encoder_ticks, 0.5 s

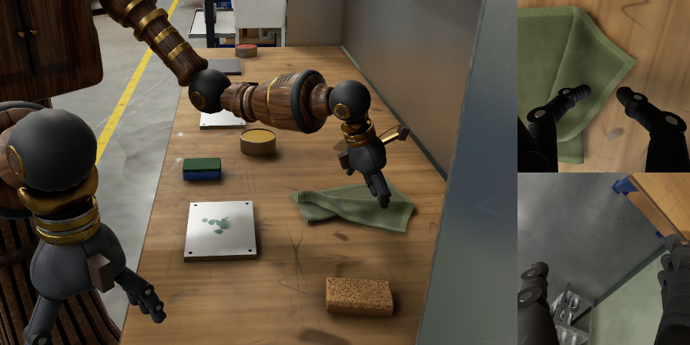R joints 53 0 61 0 -114 -90, 699 -237 181, 0 0 -100, 0 100 0, 126, tips 0 -75 145, 23 74 147, 0 74 147, -23 74 147. L joints 39 12 64 -7 -90 136, 695 424 73, 19 31 -93, 80 -60 -3, 29, tips 0 24 145, 23 -103 128, 0 -22 147, -23 -104 128. Torso joints 863. Camera 1120 -424 614, -59 66 -47, 74 67 0
2647,2048,2747,2048,750,1024,126,0,-75,145,23,74,147,0,74,147,-23,74,147,2486,2190,2779,1972,1025,3591,29,0,24,145,23,-103,128,0,-22,147,-23,-104,128,863

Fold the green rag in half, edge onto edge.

2649,2048,2744,2048,751,1024,126,0,-75,145,23,74,147,0,74,147,-23,74,147,2552,2191,2668,1984,1073,3575,29,0,24,145,23,-103,128,0,-23,147,-23,-103,128,863
